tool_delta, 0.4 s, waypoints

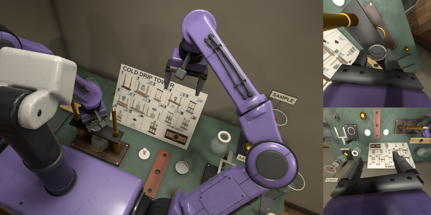R 120 525 482, 0 100 0, -98 0 20, 86. L -183 846 526, 0 100 1, -92 0 -40, 48. Base. Camera 1729, 8 79 60, 99 -11 0

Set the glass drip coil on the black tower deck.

R502500510500500500492 L500500500500500500516 B500500500
